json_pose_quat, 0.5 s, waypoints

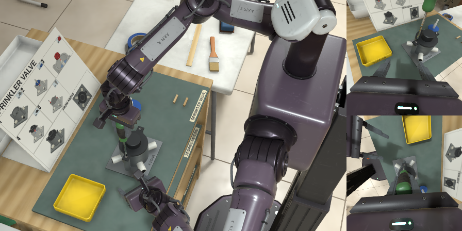R 493 114 256, -1 -1 -100, 99 -13 0, 29. L 423 215 129, 63 -43 -64, -56 -83 0, 76. Base. Camera 91 801 1434, 19 -55 -81, -94 -35 1
{"right": {"position": [0.493, 0.114, 0.256], "rotation": [0.001, 0.752, 0.659, -0.004], "gripper": 0.029}, "left": {"position": [0.423, 0.215, 0.129], "rotation": [0.126, 0.866, -0.267, 0.405], "gripper": 0.076}, "base": [0.000, 0.000, 0.000]}

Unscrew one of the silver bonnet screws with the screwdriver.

{"right": {"position": [0.493, 0.114, 0.257], "rotation": [0.001, 0.980, 0.198, -0.004], "gripper": 0.000}}
